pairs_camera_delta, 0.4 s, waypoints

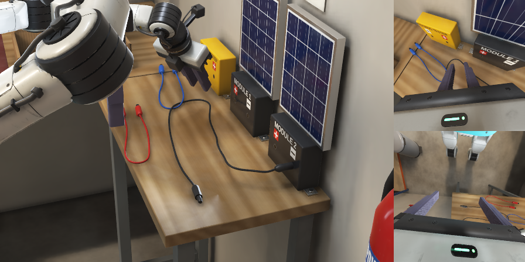R -148 -54 1034, -1 86 51, -27 -49 83, 128. L 7 -121 1534, 29 45 84, 81 35 -47, 30. Camera 767, 1 -86 -51

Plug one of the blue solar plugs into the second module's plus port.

R: position x=+0 y=+0 z=+0 | L: position x=-64 y=-65 z=+115 rotation rx=+5.2 ry=-9.9 rz=-10.5
